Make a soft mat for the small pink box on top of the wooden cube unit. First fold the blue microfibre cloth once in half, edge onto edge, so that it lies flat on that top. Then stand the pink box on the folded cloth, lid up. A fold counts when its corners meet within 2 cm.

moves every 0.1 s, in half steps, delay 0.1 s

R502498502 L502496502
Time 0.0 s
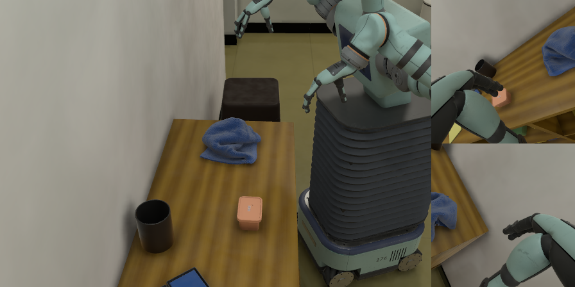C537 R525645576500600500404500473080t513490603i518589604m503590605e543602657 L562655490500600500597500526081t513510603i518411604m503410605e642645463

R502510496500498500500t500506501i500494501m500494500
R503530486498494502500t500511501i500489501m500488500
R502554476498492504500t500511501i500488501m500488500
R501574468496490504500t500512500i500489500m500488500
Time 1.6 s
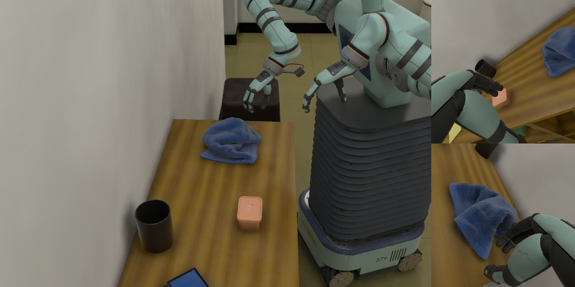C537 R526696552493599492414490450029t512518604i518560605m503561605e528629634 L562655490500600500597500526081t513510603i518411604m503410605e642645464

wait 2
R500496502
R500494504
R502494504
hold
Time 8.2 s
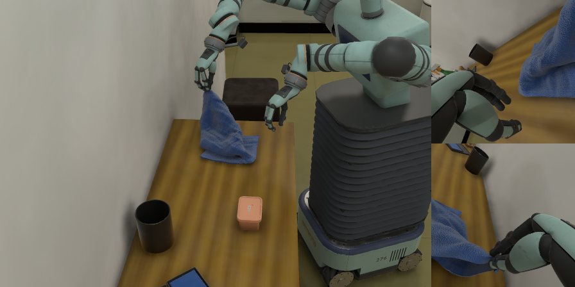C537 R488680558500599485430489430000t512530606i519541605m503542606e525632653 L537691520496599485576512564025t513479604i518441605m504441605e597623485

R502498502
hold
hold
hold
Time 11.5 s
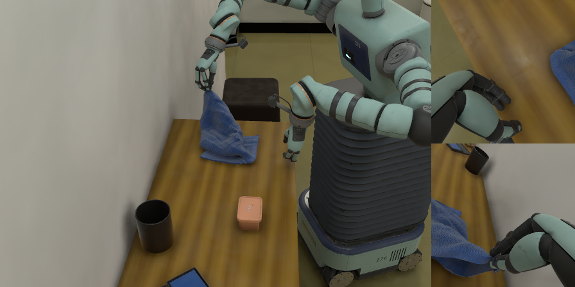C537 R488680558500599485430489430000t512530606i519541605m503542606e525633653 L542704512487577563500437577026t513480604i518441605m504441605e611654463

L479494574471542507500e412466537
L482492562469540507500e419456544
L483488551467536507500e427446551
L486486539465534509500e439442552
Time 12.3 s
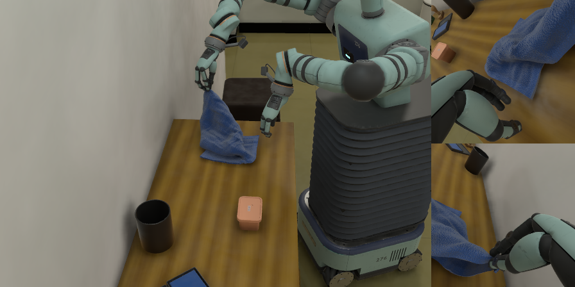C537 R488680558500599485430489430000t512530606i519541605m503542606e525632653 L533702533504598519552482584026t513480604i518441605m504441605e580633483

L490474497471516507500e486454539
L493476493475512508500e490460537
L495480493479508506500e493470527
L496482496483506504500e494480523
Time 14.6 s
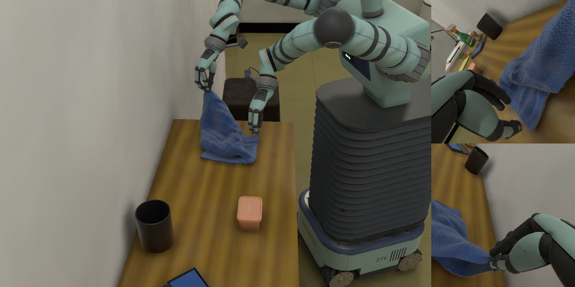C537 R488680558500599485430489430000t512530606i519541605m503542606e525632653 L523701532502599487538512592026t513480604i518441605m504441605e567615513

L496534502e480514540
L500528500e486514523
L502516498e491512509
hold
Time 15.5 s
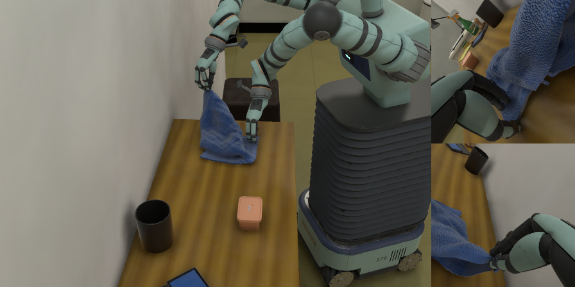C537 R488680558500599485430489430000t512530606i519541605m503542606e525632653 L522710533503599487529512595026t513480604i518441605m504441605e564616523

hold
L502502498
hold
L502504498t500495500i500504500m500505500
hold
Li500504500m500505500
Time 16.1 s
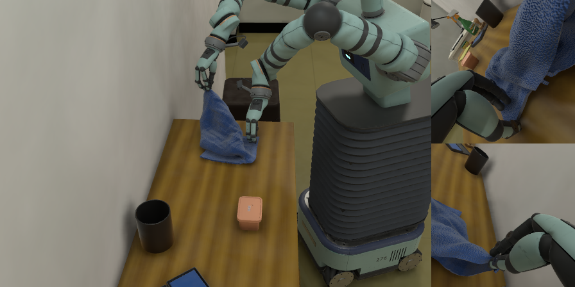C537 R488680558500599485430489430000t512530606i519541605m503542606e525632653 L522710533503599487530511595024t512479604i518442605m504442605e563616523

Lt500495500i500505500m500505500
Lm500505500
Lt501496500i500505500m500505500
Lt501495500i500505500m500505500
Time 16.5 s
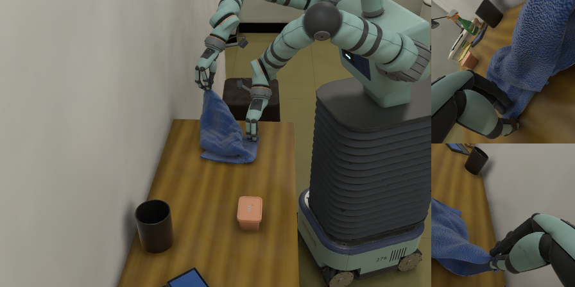C537 R488680558500599485430489430000t512530606i519541605m503542606e525632653 L522710533503599487530511595015t512476605i518447605m504448605e563616523

Lt501495500i500505500m500505500
Lt501494500i500505500m500505500
L502502498t501494500i500506500m500506500
Lt500493500i500506500m500506500
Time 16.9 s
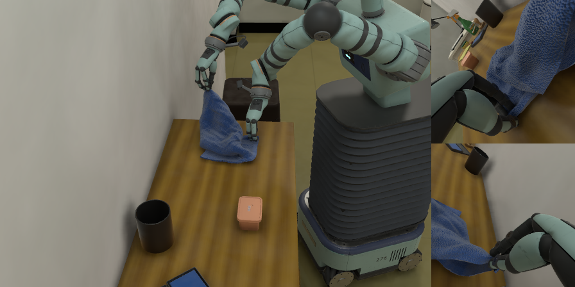C537 R488680558500599485430489430000t512530606i519541605m503542606e525632653 L522710533503599487530511595006t512472605i518453606m504454606e563616523

L502504498t500493499i500506499m500507499
Lt500491499i500507498m500507499
Lt501491498i499504499m500504498
L502504498t501483494i498509496m501507496
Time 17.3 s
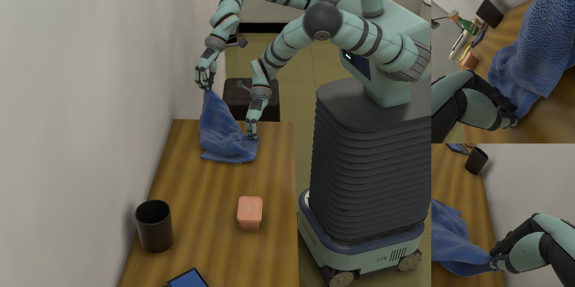C537 R488679558500599485430489430000t512530606i519541605m503542606e525632653 L521710533503599487530512595001t512471606i519457606m503457607e563616523

Lt502475490i498515493m501510494
Lt503473488i498517492m501511494
Lt503472489
Lm501509495
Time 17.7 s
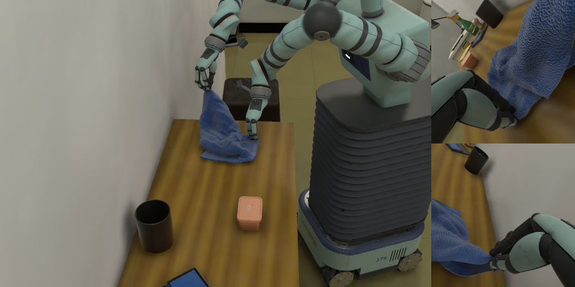C537 R488680558500599485430489430000t512530606i519541605m503542606e525632653 L521710533503599487530512595000t512470606i517458606m503459606e563616523

Lt503473489
hold
hold
R502478498500502500500 L501482490500504500500
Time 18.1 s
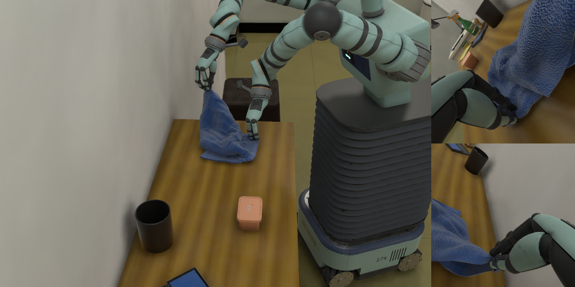C537 R488679558500599485430489430000t512530606i519541605m503542606e525632653 L522710533503599487530512595000t513469606i518457606m502461605e563616523

R504458498500506500500 L498458482500512500500
R506440497500510500500 L495436473502520502500
R510432497500512500500 L493424467504526502500
R510438497500514502500 L490426463504530502500
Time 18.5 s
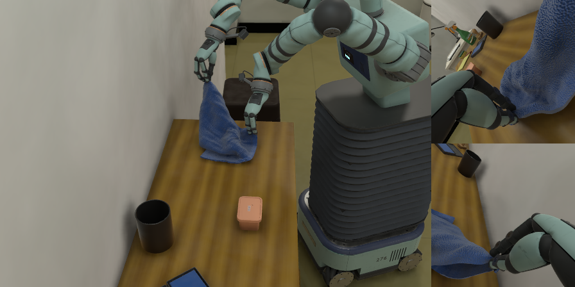C537 R488670558499599485426489434000t511530606i519541605m503542606e526628652 L520700529501599488540511591000t513469606i518456606m502461605e568611517

R508450497500516502500 L486434460502532502500
R506458497502516500500 L484440458502532502500
R506458497502516500500 L484440458504532504500
R508456497500516502500 L486442460504532504500
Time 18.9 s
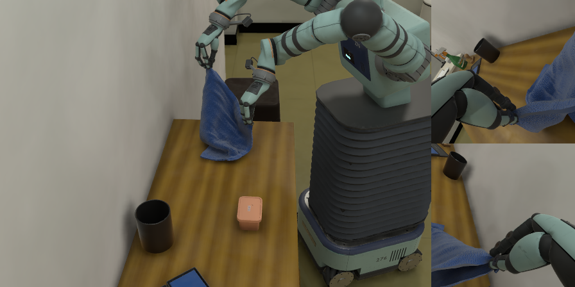C537 R489659557497599485419489443000t511530606i519541605m503542606e529621650 L516686520496600491561509579000t513469606i518456606m502461605e581607501

R510456497500518502500 L486440460502534502500
R513460495500518500500 L484442460502534502500
R513466495500516500500 L482446462504534504500
R511472495500516502500 L481450464504534504500
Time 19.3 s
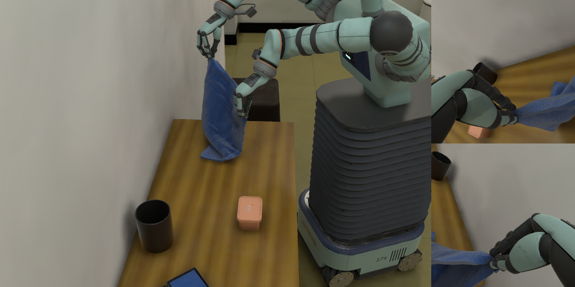C537 R491651556495599486412489454000t511530606i519541605m503542606e533614646 L513673511493600495579509561000t513468606i518456606m502461605e593609487

R511474493500516502500 L481450466502534502500m502506497
R513476493498516502500 L481450468502532502500
R513476493498516502500 L479450468504532502500
R513476493500516500500 L479452468504534502500
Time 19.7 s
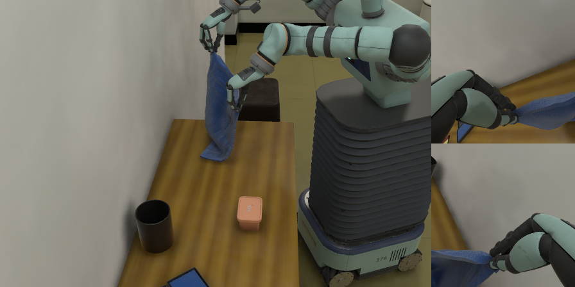C537 R494646554492599486407487466000t511531606i519541605m503542606e536610642 L508662503490599500592509539000t514468606i518456606m504461605e601614479

R513478491500516500500 L479452468502534504500
R515482489500516502500 L479454468502534504500
R515484489500516502500 L479456470504534502500
R515486489500516500500 L478458474504534502500
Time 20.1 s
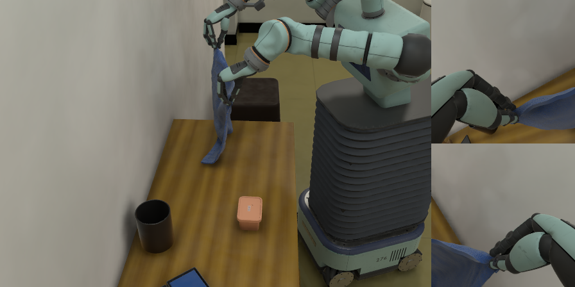C537 R496642551490599487403487478000t511531606i519541605m503542606e540606637 L503652495489599505598511515000t514468606i519456606m504461605e603618476

R515490487500516500500 L478460476502534504500
R516492485500516502500 L476460476502534504500
R515492487500516502500 L476462476502532502500
R513494489500514500500 L482470482502528502500
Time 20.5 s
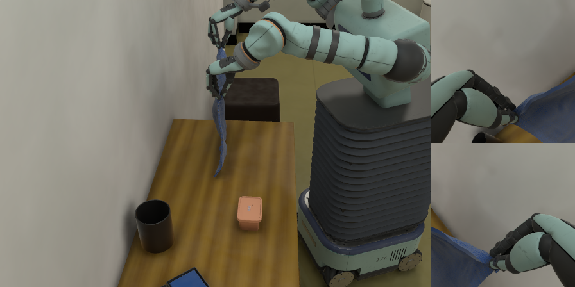C537 R499640548488599489401486490000t511531606i519541605m503542606e544604630 L497644489489599511599512489000t514468606i519456606m504462605e597621477

R509496493500510500500 L489478489502520504500
R506496499 L494486495500510502500
hold
hold
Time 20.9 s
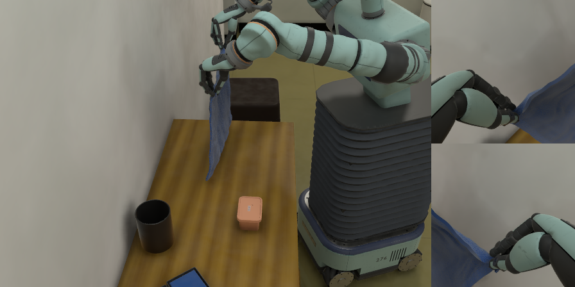C537 R501640546487599489401487496000t511531606i519541605m503542606e546603626 L494640486489598514596514477000t514468606i519456606m504462605e591623480

hold
R502496502
hold
hold
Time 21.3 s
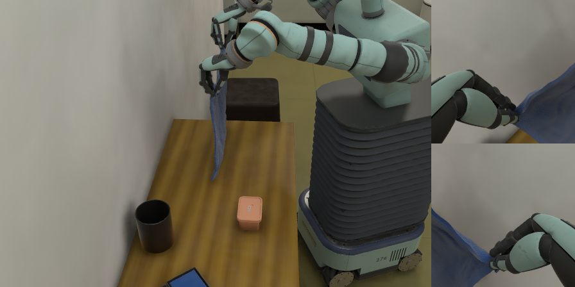C537 R501640546487599489401486496000t511531606i519541605m503542606e546603626 L494640486489599513596514477000t514468606i519456606m504462605e591622480

hold
hold
hold
hold
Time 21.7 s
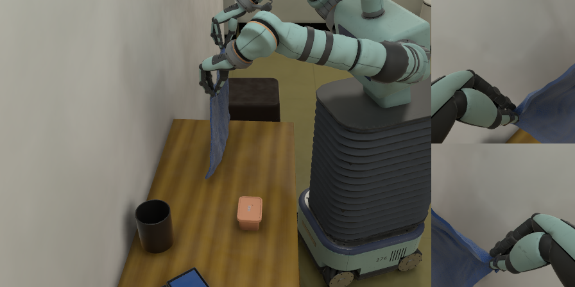C537 R501640546487599489401486496000t511531606i519541605m503542606e546603626 L494640486489599513596514477000t514468606i519456606m504462605e591622480

hold
hold
hold
hold
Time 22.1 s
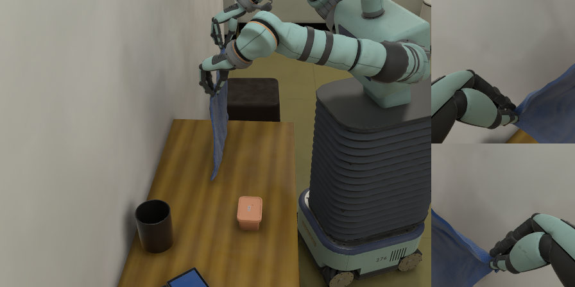C537 R501640546487599489401486496000t511531606i519541605m503542606e546603626 L494641486489599513596514477000t514468606i519456606m504462605e591622480

hold
hold
hold
hold
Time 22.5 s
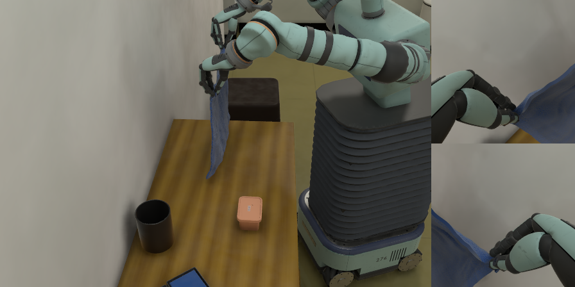C537 R501640546487599489401486496000t511531606i519541605m503542606e546603626 L494641486489599513596514477000t514468606i519456606m504462605e591622480

hold
hold
hold
hold
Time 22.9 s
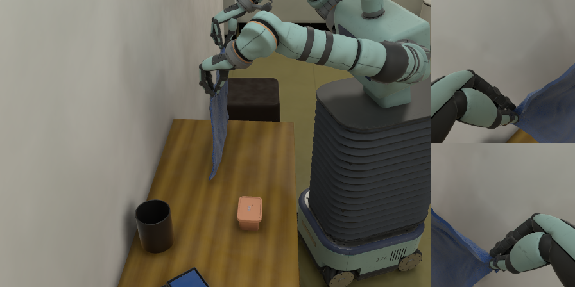C537 R501640546487599489401486496000t511531606i519541605m503542606e546603626 L494641486489599513596514477000t514468606i519456606m504462605e591622480

hold
hold
hold
hold
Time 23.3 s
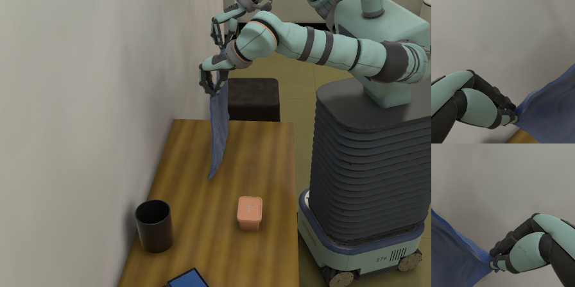C537 R501640546487599489401486496000t511531606i519541605m503542606e546603626 L494641486489599513596514477000t514468606i519456606m504462605e591622480

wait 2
Re484518496
Re478526498
R522508502 L522508502e519498490
R559526498 L559528498
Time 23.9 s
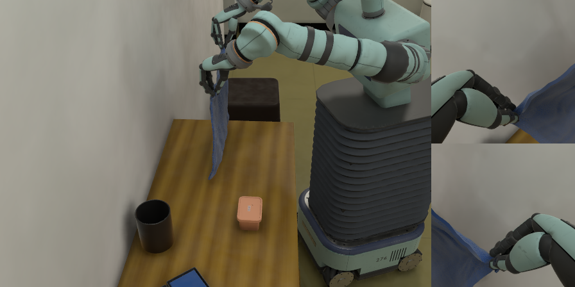C537 R501640546487599489401486496000t511531606i519541605m503542606e544606626 L494641486489599513596514477000t514468606i519456606m504462605e591623480

R581540494e498502498 L581542496
R583552494e495510491 L583554494
R573564495e494516483 L571564495
R563572496 L561572496
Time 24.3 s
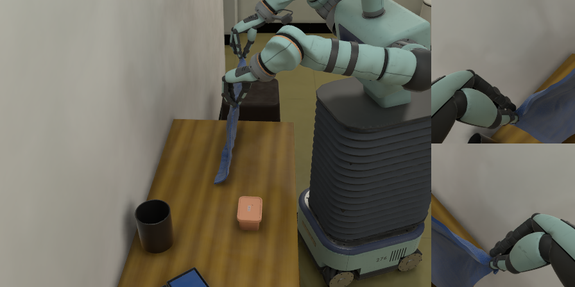C537 R516649545486598489401486496000t511531606i519541605m503542606e544605626 L509650485488598513596514477000t514468606i519456606m504462605e608625471

R559574498 L559574496
R563572496 L565572496
R569568495 L569566497
R573566495 L571562495
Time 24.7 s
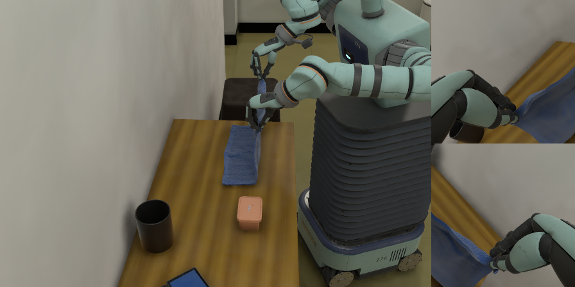C537 R529666543487599489401486496000t511531606i519541605m503542606e543609621 L522667484489598513596514477000t514468606i519456606m504462605e623631466

R575564495 L573562493
R575562495 L573560495
R567554497e509536453 L565552496
R555542497e500540464 L553540497
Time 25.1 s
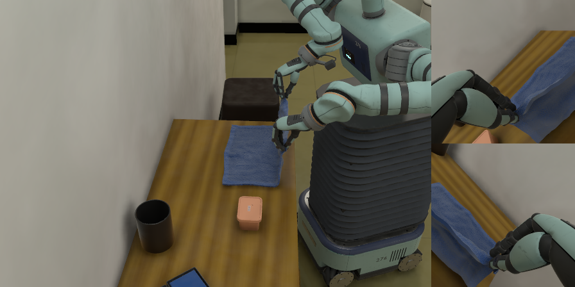C537 R546681542487599489401486496000t511531606i519541605m503542606e547613611 L538682482488598513596514477000t514468606i519456606m504462605e638634466

R534526499e501530474 L534524499
R514510501e499514490 L514508501
R504500502e498508496 L504498502
hold
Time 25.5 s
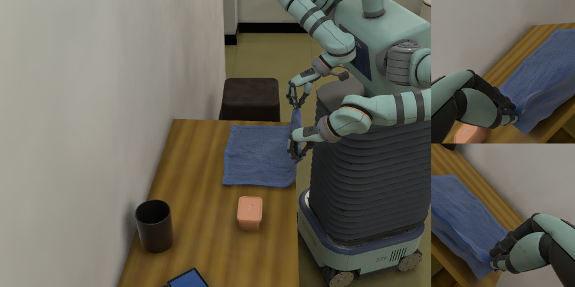C537 R554688541487599490401486496000t511531606i519541605m503542606e547619605 L546688481489598513596514477000t514468606i519456606m504462605e645635467

hold
hold
hold
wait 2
R481502506 L481500504
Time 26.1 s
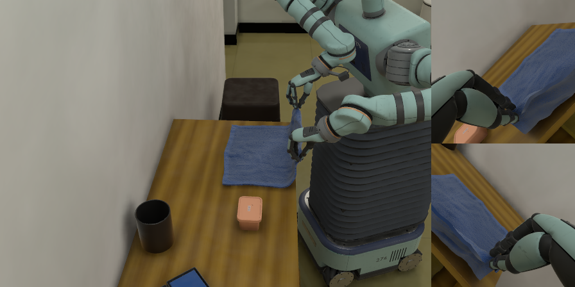C537 R554688541487599490401487496000t511531606i519541605m503542606e547619605 L546688481489599513596514477000t514468606i519456606m504462605e645635467

R457506510 L459504506
R435512512 L439508508
R420516514 L427512507
R418518516 L425516507
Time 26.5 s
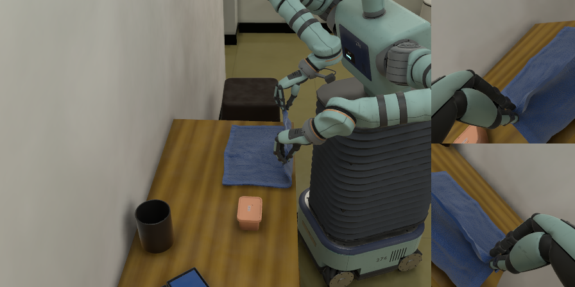C537 R542690542487599490401487496000t511531606i519541605m503542606e543621609 L536690482490599514596513477000t514468606i519456606m504462605e636635465

R422520516 L427520507e417500502
R428524513 L433524509
R435530512 L435528510
R443528510 L445528509
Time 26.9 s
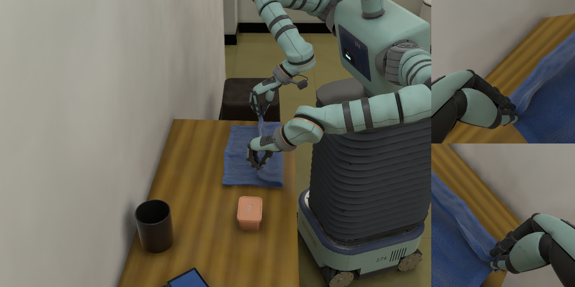C537 R525696545488599490401487496000t511531606i519541605m503542606e535626616 L519696483490599514596513477000t514468606i519456606m504462605e618635465

R453522507 L455522508
R467514507e485528513 L465514507
R477510506 L477510506
R489504505 L489504505
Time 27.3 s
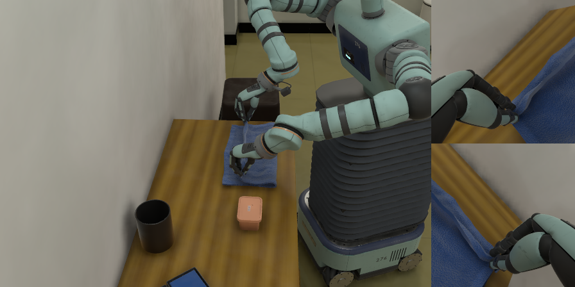C537 R515701546487599490401487496000t511531606i519541605m503542606e531632619 L509701484490599514596513477000t514468606i519456606m504462605e607638467

hold
hold
hold
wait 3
R504496500
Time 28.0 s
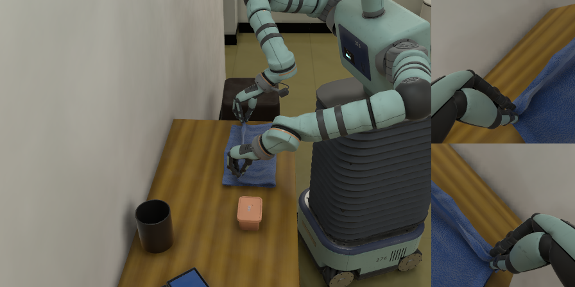C537 R514702546487599490401487496000t511531606i519541605m503542606e531633620 L508702484489599513596514477000t514468606i519456606m504462605e605639467

hold
hold
hold
R493504505 L496502504
R485510507 L487508505
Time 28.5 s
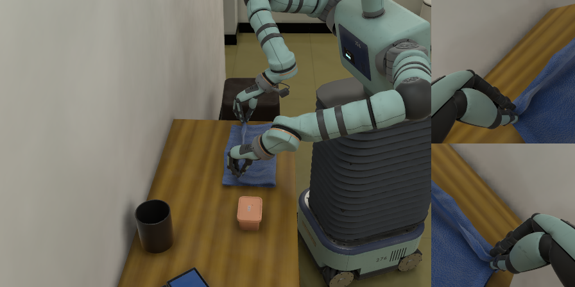C537 R514702546487599490401487496000t511531606i519541605m503542606e531633620 L508702484489599513596514477000t514468606i519456606m504462605e605639467

R481514508 L485512505
R483514508i497484492m501492495 L487510505t501475489i497517492
R491506505t504519493i498490496m501496497 L494504503t500482493i498511495m500501498
Rt503505497i499502499m501505499 Lt499495497i499500498m500492500
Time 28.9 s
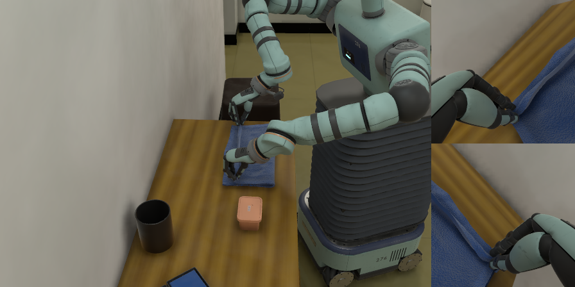C537 R511705547487599490401487496000t511531606i519541605m502542606e530636621 L505705484489599514596514477000t515468606i519456606m504462605e601641468

Rt502496499i499511500m501510500 L502496502t498505499i499492499m500486500
Rt502494499i499512500m501510500 Lt498508499i499492499m500486501
Rt502493500i499512498m501508500 Lt498509499i499492499m500488500
Ri500506499m500503500 Lt499505500i500496500m500495500
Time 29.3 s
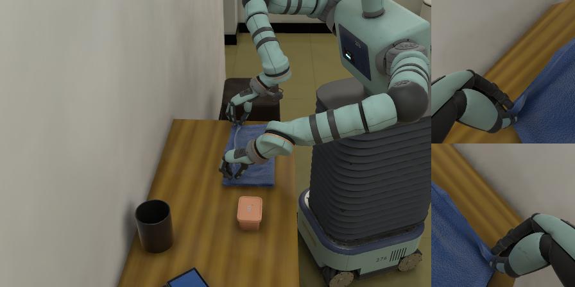C537 R510705547487599490401487496007t512529604i518548606m503550605e530636621 L505705484489598513596514477008t513471604i518450605m504450605e601641468

Rt500499500m500501500 Lt500501500i500499500m500499500
Rt500497500i500502501m500502500 Lt500503500i500497500m500497500
R496498504500500504500t500494500i500505501m500506500 L494496503500500502500t500506500i500495500m500495500
R487498505499500506500e502496496 L483498504501500506500
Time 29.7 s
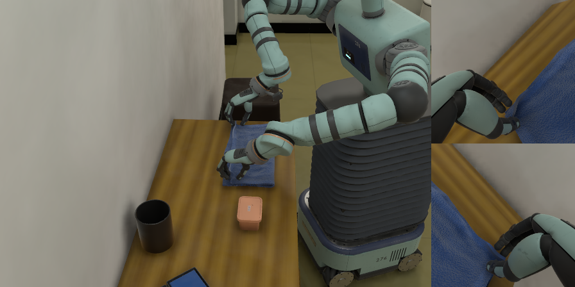C537 R510706547487599490401487496016t513525604i518554605m503554605e530636621 L505705484489599513596514477017t513475604i518446605m504445605e601641468

R481498506499500508500e505492494 L476500504501500508500
R475500508499500508500e503498494 L469500505501500506500
R473502507 L469500505502500504500
R475502506 L473502507
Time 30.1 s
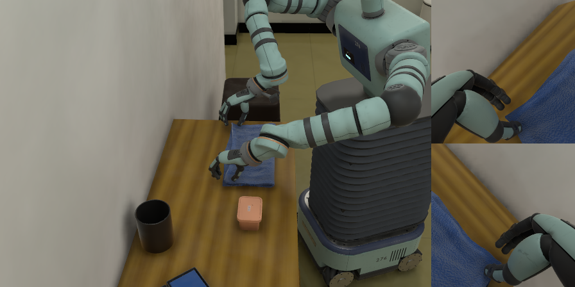C537 R506706548482598489402481496027t513520604i518559606m503559605e530634620 L499706485485598515596518477028t512481604i518441605m504441605e597644469

R483504504 L483502504
R491506505 L494504503
hold
R502494502 L502494502
